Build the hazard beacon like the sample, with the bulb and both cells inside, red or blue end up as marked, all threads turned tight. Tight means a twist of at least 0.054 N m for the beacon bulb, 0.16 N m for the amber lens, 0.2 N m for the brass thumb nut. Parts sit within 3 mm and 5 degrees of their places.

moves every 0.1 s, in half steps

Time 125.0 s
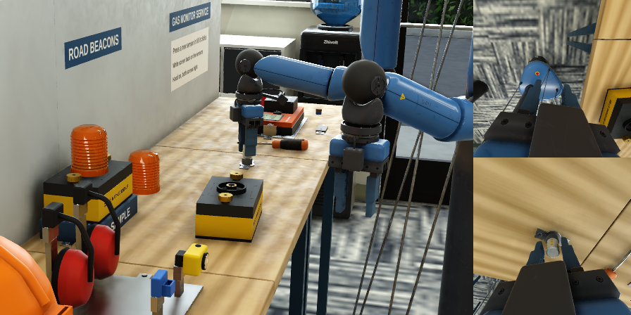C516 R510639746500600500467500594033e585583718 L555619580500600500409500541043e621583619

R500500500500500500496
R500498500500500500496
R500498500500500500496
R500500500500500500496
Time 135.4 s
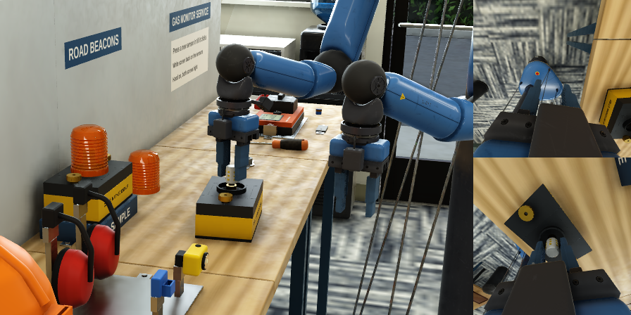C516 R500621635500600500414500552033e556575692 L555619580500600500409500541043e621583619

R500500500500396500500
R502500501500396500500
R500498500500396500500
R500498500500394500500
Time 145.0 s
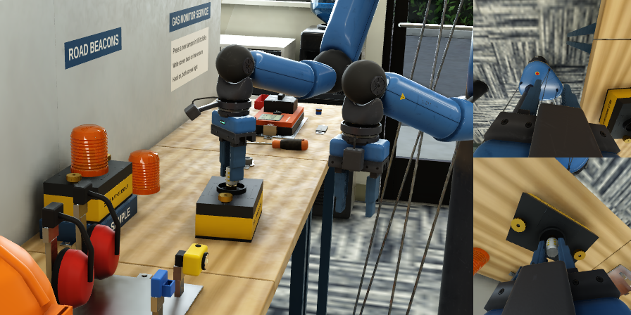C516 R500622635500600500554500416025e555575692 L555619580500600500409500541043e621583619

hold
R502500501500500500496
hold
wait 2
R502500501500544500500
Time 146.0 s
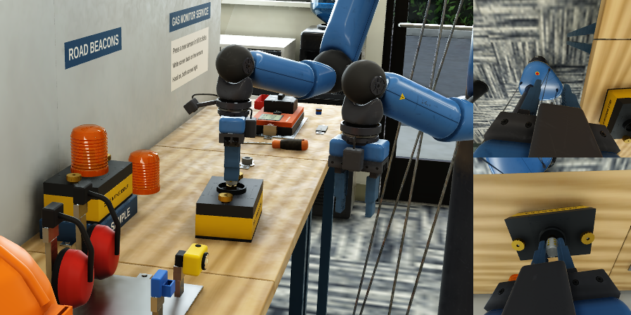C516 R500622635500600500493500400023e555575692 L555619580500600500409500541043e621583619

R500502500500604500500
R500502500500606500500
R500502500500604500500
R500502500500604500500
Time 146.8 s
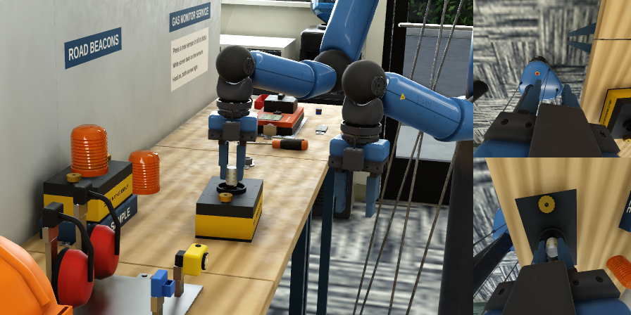C516 R500622635500600500400500509023e556575692 L555619580500600500409500541043e621583619

R500502500500604500500
R500502500500606500500
R500502500500606500500
R500502500500604500500
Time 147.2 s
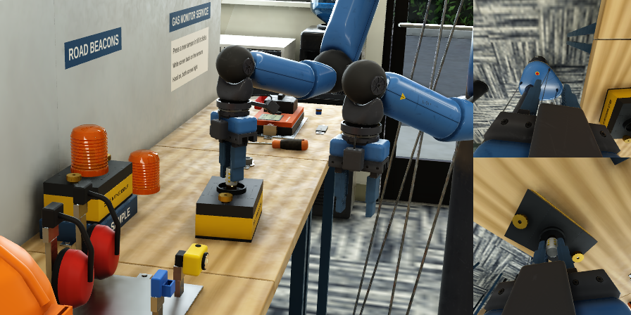C516 R500622635500600500446500584023e556575692 L555619580500600500409500541043e621583619

R500502500500604500500
R500504500500606500500
R500504500500604500500
R500504500500604500500
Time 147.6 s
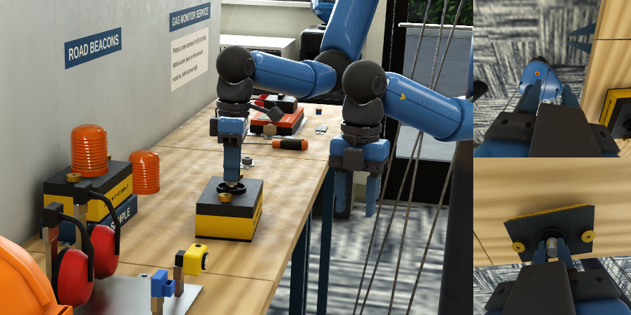C516 R500622635500600500513500599023e555575692 L555619580500600500409500541043e621583619

R500504500500604500500
R502504501500604500500
R502504501500606500500
R502504501500606500500
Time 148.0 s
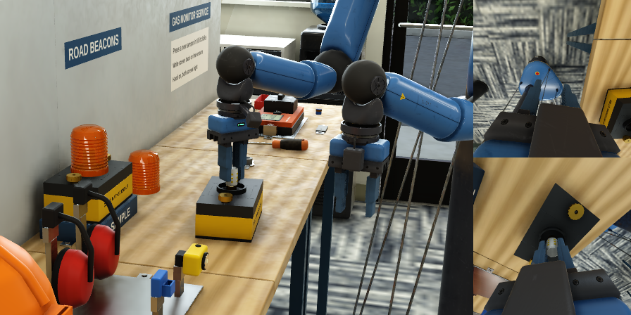C516 R501622635500600500586500552023e556575692 L555619580500600500409500541043e621583619

R499504502500598500500
R501502503500560500500
R501502503500522500500
hold
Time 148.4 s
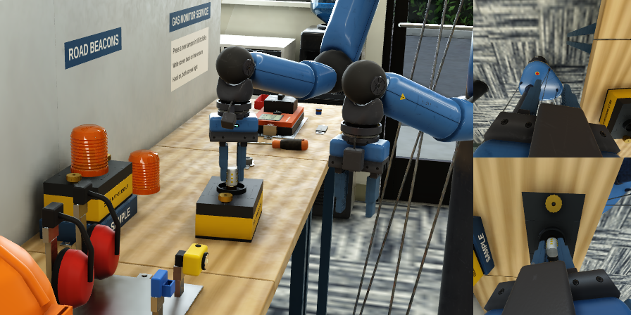C516 R500622635500600500600500507023e556575692 L555619580500600500409500541043e621583619

hold
R501502503500500500513
hold
hold
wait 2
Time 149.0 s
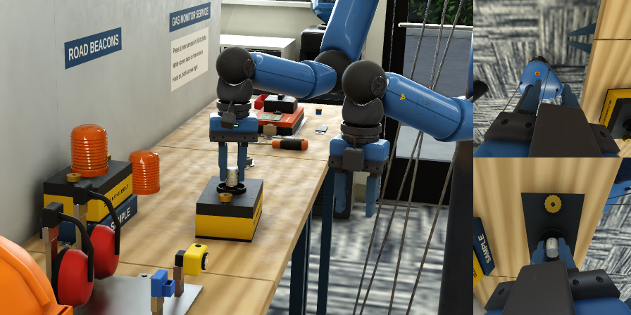C516 R501623635500600500600500507034e556575692 L555619580500600500409500541043e621583619

hold
R500496500
R500478500
R498458499
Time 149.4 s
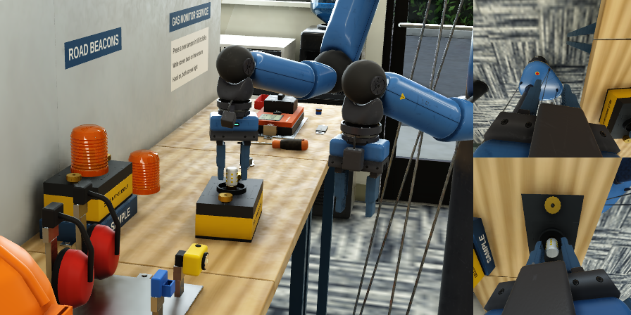C516 R501621636500600500600500507036e556575692 L555619580500600500409500541043e621583619

R494442504500494500500
R489438510500484500514
R475460526500464500500
R459488545500444500530
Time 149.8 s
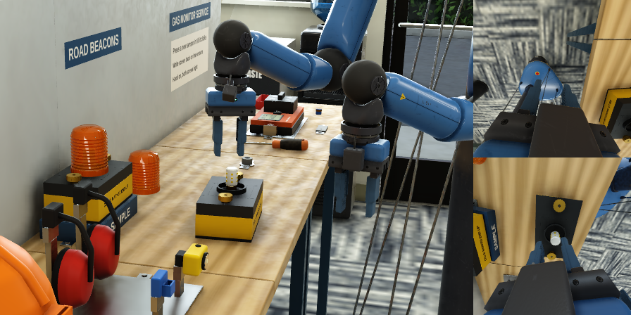C516 R499610637500600499599501516036e553574692 L555619580500600500409500541043e621583619

R444504559501424498500
R434508567502412501540
R430508570502408501531
R432506571500406500524
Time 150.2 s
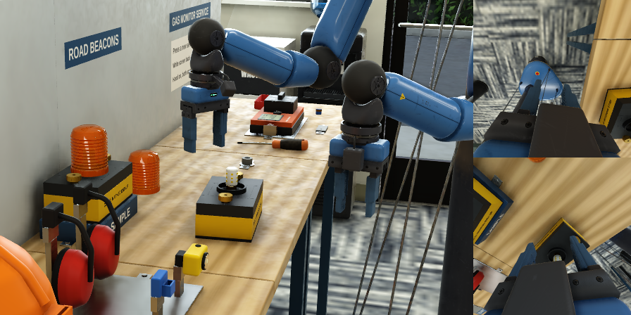C516 R484611653500600500566500575077e548573696 L555619580500600500409500541043e621583619

R432506571500404500500
R432508571500404500503
R432506571499404502500
R432506571501406503500
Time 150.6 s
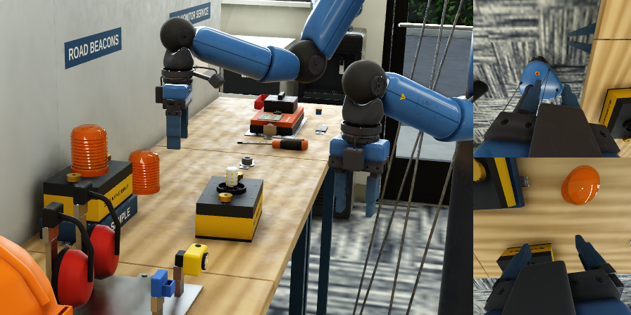C516 R469613668501600499499501600090e540570701 L555619580500600500409500541043e621583619

R432506571502406501500
R434508567500408500500
R441510560499420502500
R453514549501436503500
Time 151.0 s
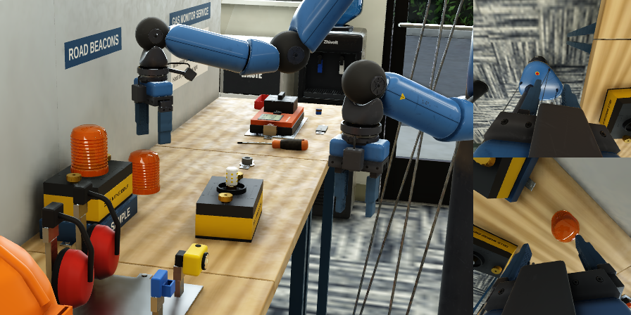C516 R454615683501600499437501578090e530566705 L555619580500600500409500541043e621583619

R469522532502462501500
R484528517502484501500
R493518506
hold
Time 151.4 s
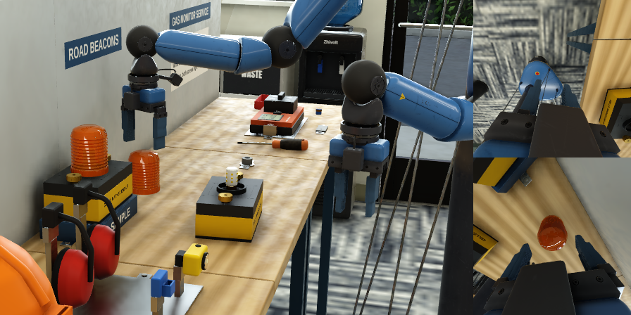C516 R450620688500600500424500565090e527563706 L555619580500600500409500541043e621583619

hold
hold
R502514501
R502534501
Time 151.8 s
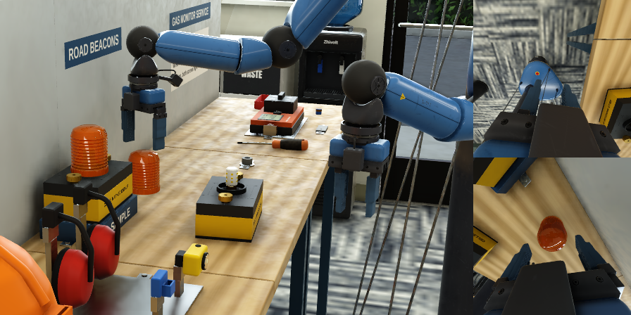C516 R450621688500600500424500565090e527564706 L555619580500600500409500541043e621583619

R502552501
R500564500
R500560500
R502550501
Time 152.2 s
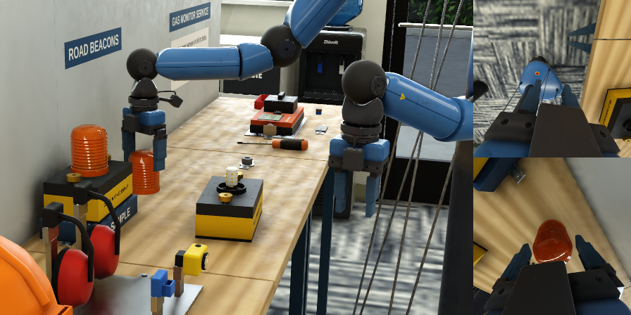C516 R450634688500600500424500565090e527563706 L555619580500600500409500541043e621583619

R500538500
R500528500
R500512500
hold
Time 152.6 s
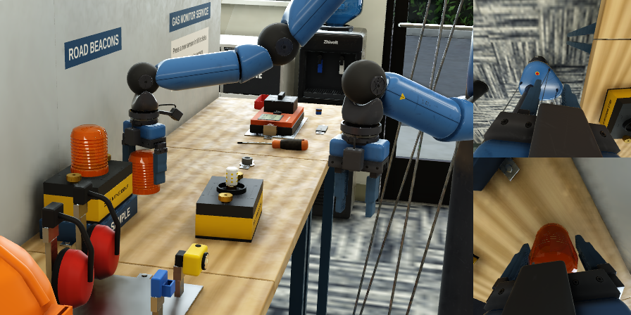C516 R450640688500600500424500565090e525562706 L555619580500600500409500541043e621583619

R500500500
R500500500500498500495
hold
hold
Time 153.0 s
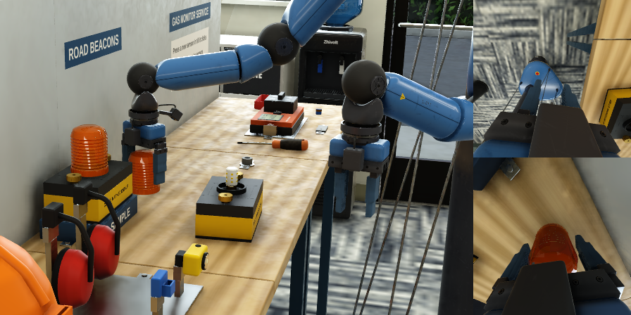C516 R450640688500600500424500565090e525562706 L555619580500600500409500541043e621583619

hold
R502500501500500500495
hold
R500498500500500500495
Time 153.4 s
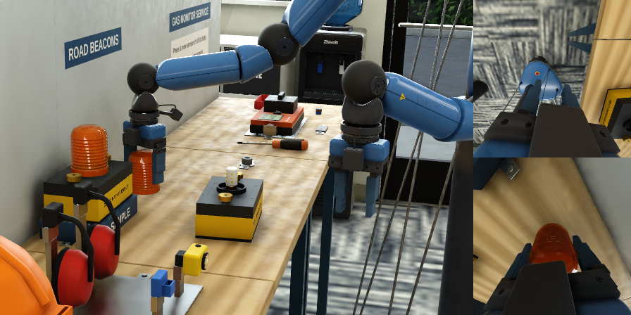C516 R450640688500600500424500565079e525562706 L555619580500600500409500541043e621583619

R500498500
R500500500500500500495
hold
R500500500500500500495
hold
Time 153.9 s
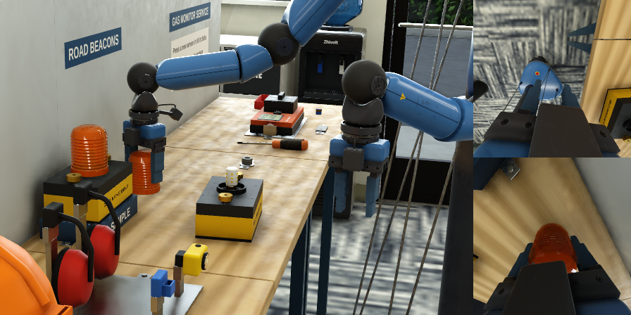C516 R450640688500600500424500565072e525562706 L555619580500600500409500541043e621583619

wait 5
R498502499
hold
hold
hold
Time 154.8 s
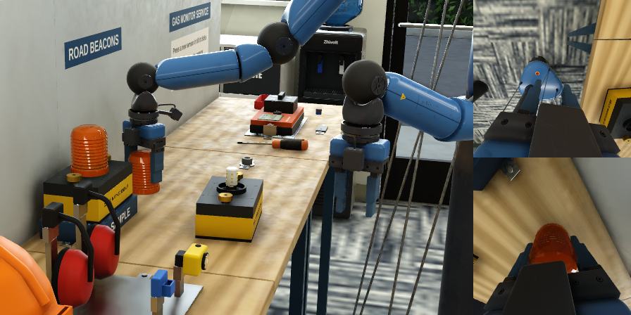C516 R450640688500600500424500565072e525562706 L555619580500600500409500541043e621583619

R500480500
R503462499500498500500
R511456490500484500500
R523460477500464500500
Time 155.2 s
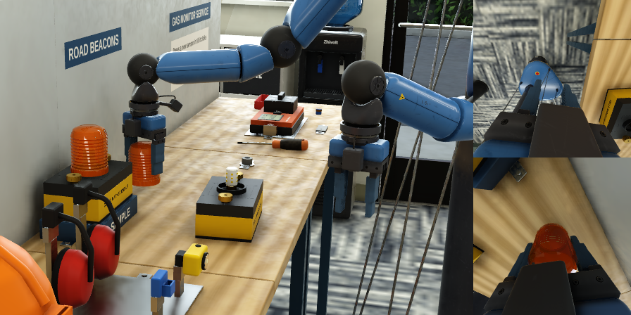C516 R450634687500600500420500561072e528564706 L555619580500600500409500541043e621583619

R538462462500442500500
R547464451500426500500
R552466446500416500500
R554464445498412499500
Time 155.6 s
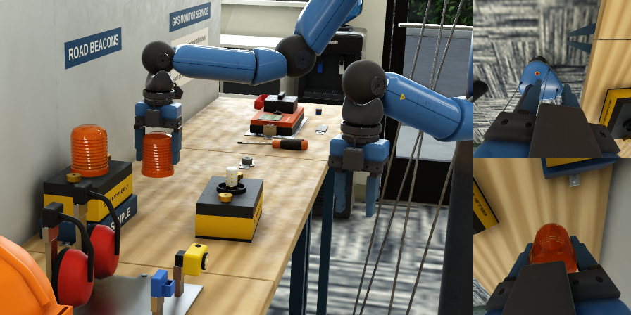C516 R460626677499600500401499511072e536569703 L555619580500600500409500541043e621583619

R555464443498410499500
R555464443500410500500
R555464443499410502500
R555464443500412500500
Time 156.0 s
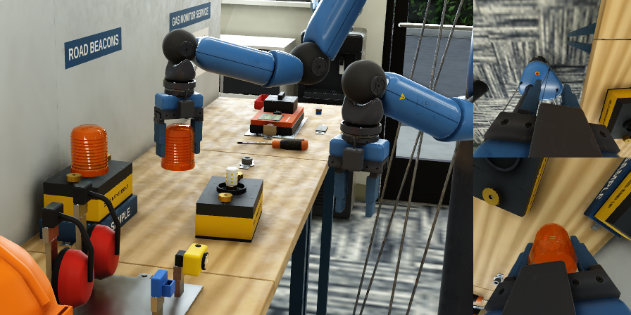C516 R471618666499600499412499453072e544572700 L555619580500600500409500541043e621583619

R553464442502412501500
R555464443499410502500
R556464441499410502500
R553464442498410504500
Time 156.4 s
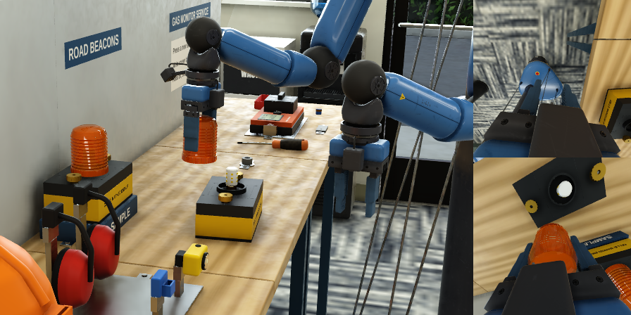C516 R483610653498600498462498407072e549573696 L555619580500600500409500541043e621583619

R553464442496410509500
R551464443494414513500
R546468450496424514500
R538476458498436510500
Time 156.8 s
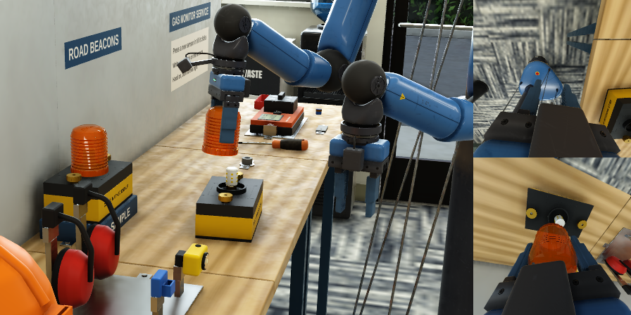C516 R494603641492600494528496404072e554575694 L555619580500600500409500541043e621583619

R528498471501454503500
R518522484507472494500
R509532495510488491500
R502530501510498491500
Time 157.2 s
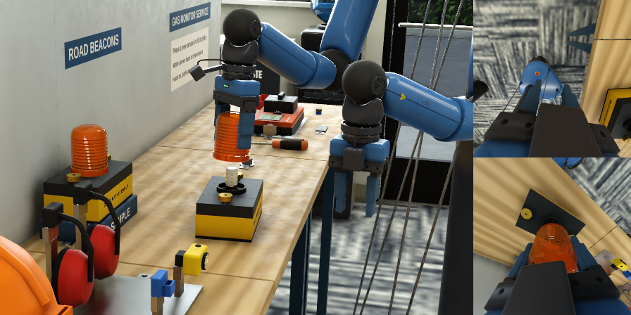C516 R500605635495600495556499417072e555574692 L555619580500600500409500541043e621583619

R499518502505500493500
hold
hold
R502498501
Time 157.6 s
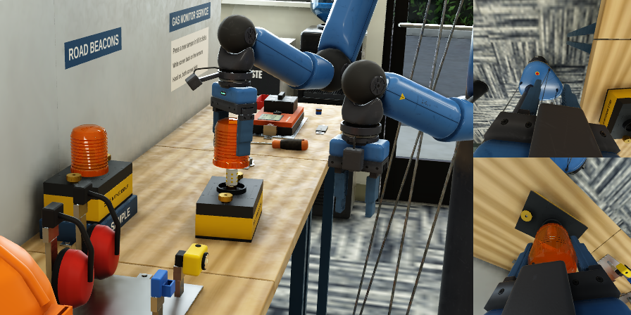C516 R500607635498600498556499417072e554574691 L555619580500600500409500541043e621583619

hold
hold
R500518500503500499500
R502534501
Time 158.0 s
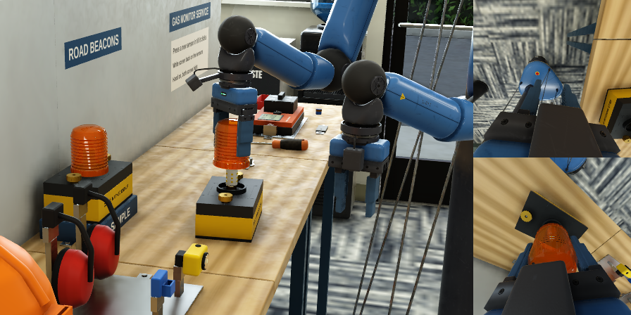C516 R500609635498600498556500417072e554574691 L555619580500600500409500541043e621583619

R502542501503500499500
R502542501501500498500
R500532500501500498500
R500522500
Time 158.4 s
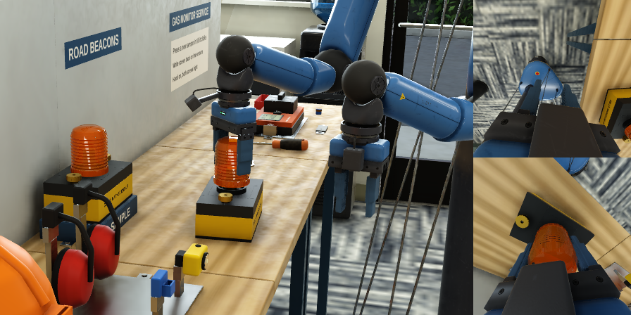C516 R500618635500600500556500417072e555574692 L555619580500600500409500541043e621583619

R501514498
R500512500
R500506500
hold
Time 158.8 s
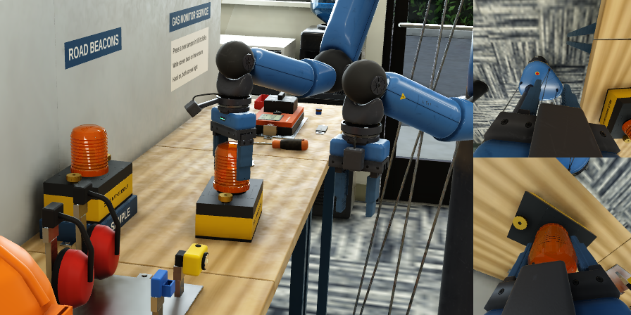C516 R500620635500600500556500417072e555574692 L555619580500600500409500541043e621583619

hold
R500504500500546500500
R500504500500594500500
R499504502500610500500
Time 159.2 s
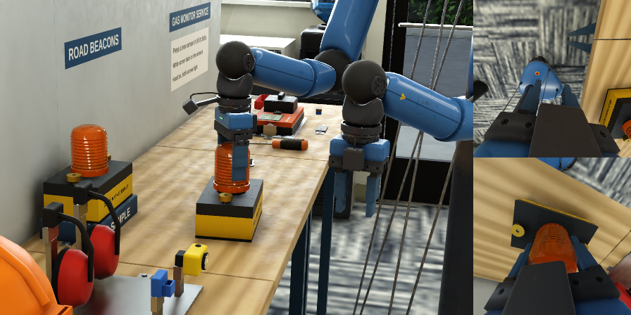C516 R500620635500600500525500403072e555574692 L555619580500600500409500541043e621583619

R499504502500610500500
R499504502500610500500
R499504502500610500500
R499504502500610500500
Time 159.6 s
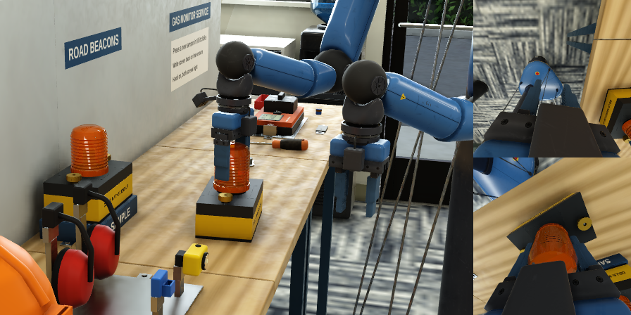C516 R500620635500600500445500416072e555574692 L555619580500600500409500541043e621583619

R499504502500610500500
R499504502500610500500
R501504503500610500500
R501504503500612500500
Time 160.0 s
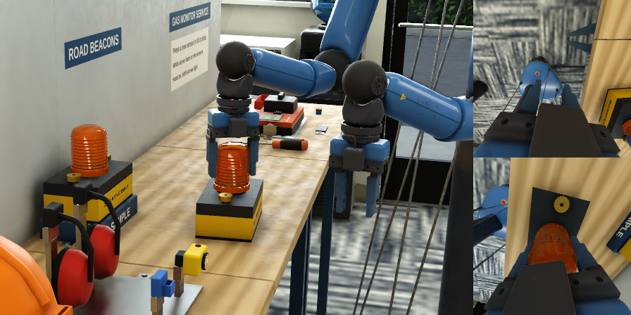C516 R500620635500600500403500474072e555574692 L555619580500600500409500541043e621583619

R502504501500612500500
R502504501500610500500
R502504501500610500500
R502504501500610500500
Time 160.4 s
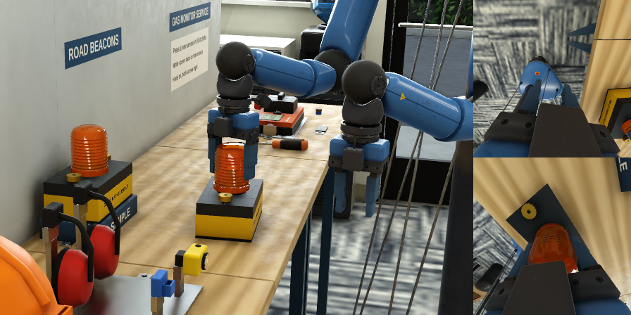C516 R501620635500600500416500555072e555574692 L555619580500600500409500541043e621583619

R502504501500610500500
R502504501500610500500
R502504501500610500500
R502504501500610500500
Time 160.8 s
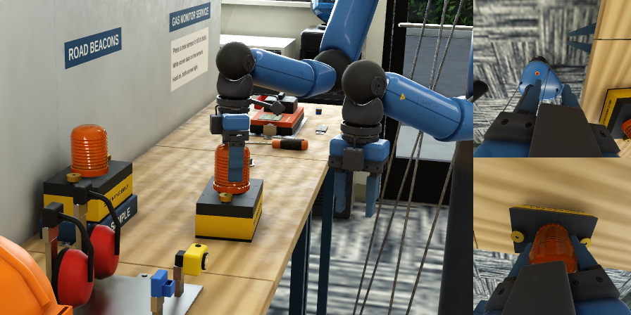C516 R501620635500600500484500599072e555574692 L555619580500600500409500541043e621583619

R502504501500610500500
R502504501500610500500
R500504500500610500500
R500504500500610500500
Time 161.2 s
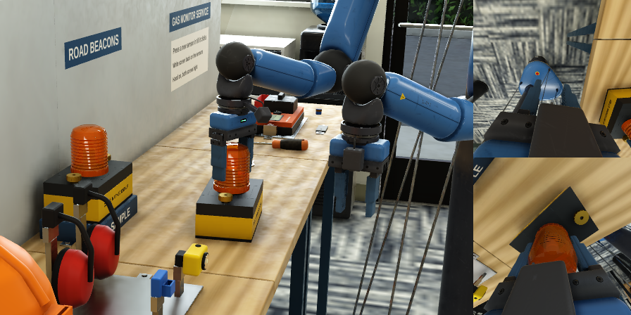C516 R501620635500600500562500578072e555574692 L555619580500600500409500541043e621583619

R500504500500610500500
R500504500500612500500
R500504500500612500500
R500504500500610500500
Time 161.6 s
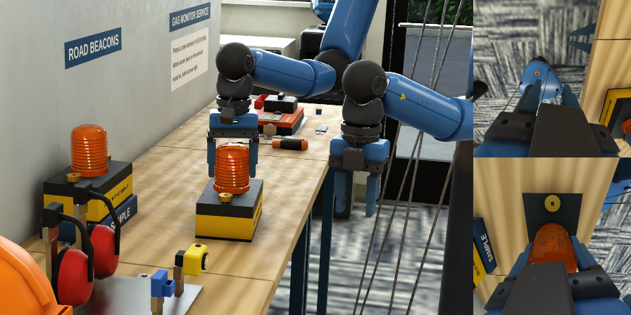C516 R500621635500600500600500495072e555574692 L555619580500600500409500541043e621583619

R500506500500602500510
R500504500500564500500
R500504500500524500500
hold
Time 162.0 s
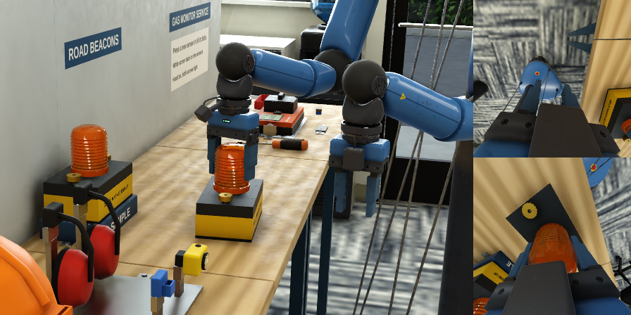C516 R500621635500600500586500449072e555574692 L555619580500600500409500541043e621583619

hold
hold
R502500501500492500500
R502498501500456500500
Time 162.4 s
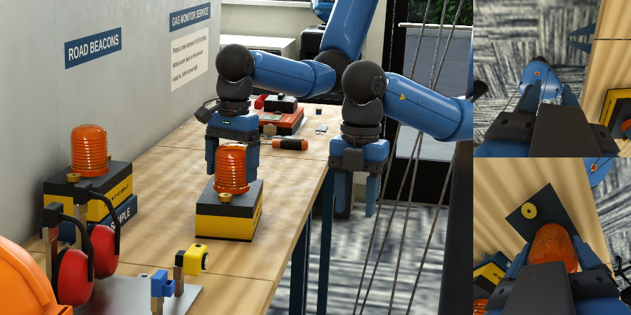C516 R500621635500600500587500450082e555575692 L555619580500600500409500541043e621583619

R500498500500418500500
R500498500500404500500
R500500500500400500500
R500500500500400500500
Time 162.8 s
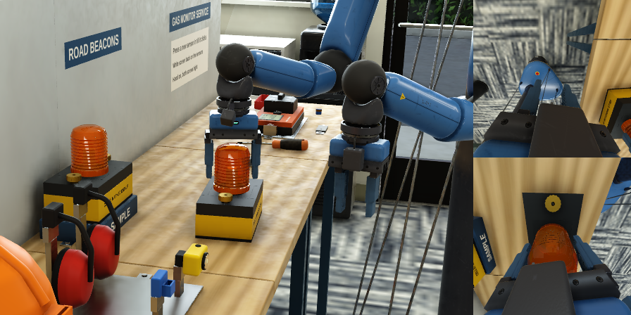C516 R500621635500600500599500517082e555574692 L555619580500600500409500541043e621583619

R500500500500400500500
R500498500500400500500
R502498501500398500500
R502498501500398500500
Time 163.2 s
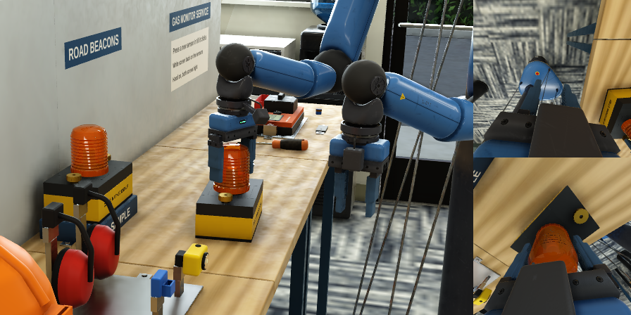C516 R500621635500600500559500581082e555575692 L555619580500600500409500541043e621583619

R500500500500400500500
R499500502500400500500
R499500502500400500500
R500498500500400500500
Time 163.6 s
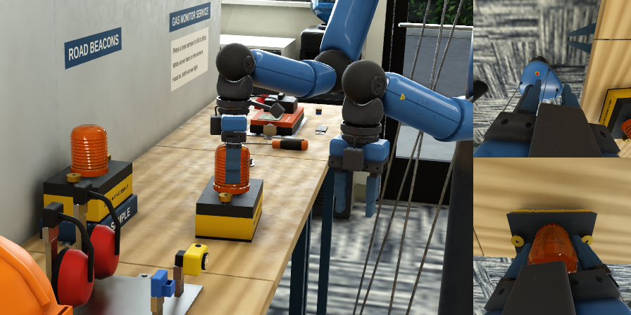C516 R500621635500600500486500599082e555575692 L555619580500600500409500541043e621583619

R500498500500400500500
R502498501500400500500
R502500501500398500500
R500500500500398500500
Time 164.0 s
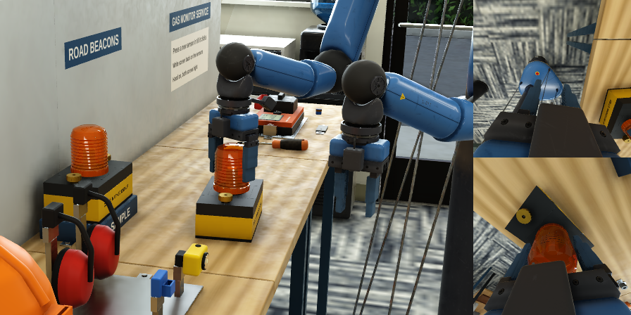C516 R501621635500600500421500561082e555575692 L555619580500600500409500541043e621583619

R500500500500406500500
R500498500500444500500
R500500500502482501500
R500500500
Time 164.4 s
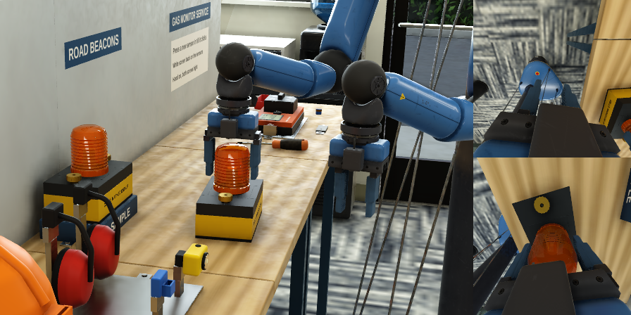C516 R500621635500600500402500521082e555574692 L555619580500600500409500541043e621583619

R500500500500500500495
R500498500
hold
R500500500500500500495
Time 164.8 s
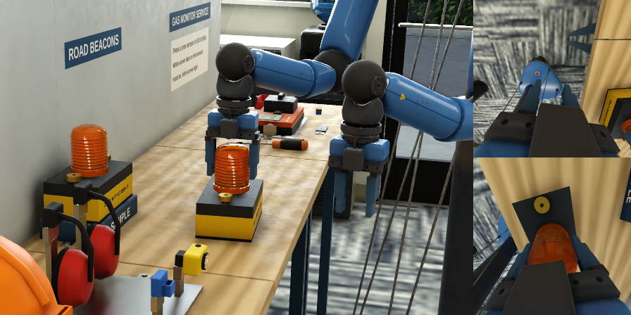C516 R500621635500600500402500521077e555574692 L555619580500600500409500541043e621583619

hold
R500500500500500500495
hold
hold
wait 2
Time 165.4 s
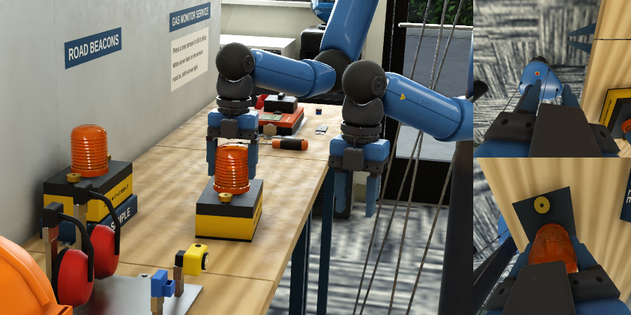C516 R500621635500600500402500521072e555574692 L555619580500600500409500541043e621583619

R500500500500542500500
R500500500500586500505
R500500500500600500500
R502500501500600500500
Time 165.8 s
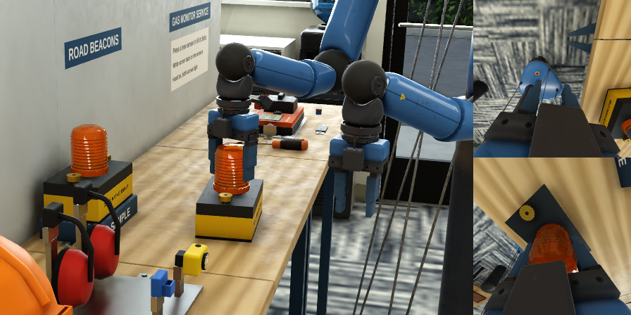C516 R500621635500600500425500566072e555574692 L555619580500600500409500541043e621583619

R502500501500600500500
R501500498500600500500
R501500498500600500500
R501500498500600500500
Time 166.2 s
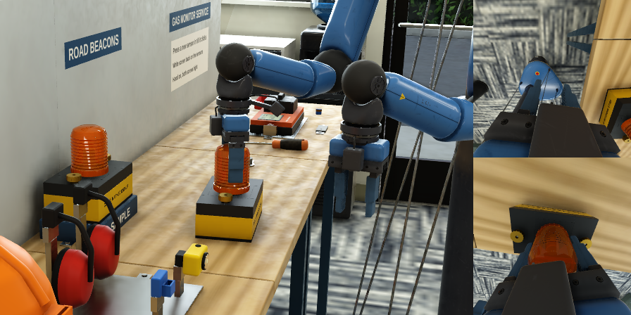C516 R501621635500600500492500600072e555574692 L555619580500600500409500541043e621583619

R501500498500602500500
R501500498500602500500
R501500498500600500500
R501500498500600500500
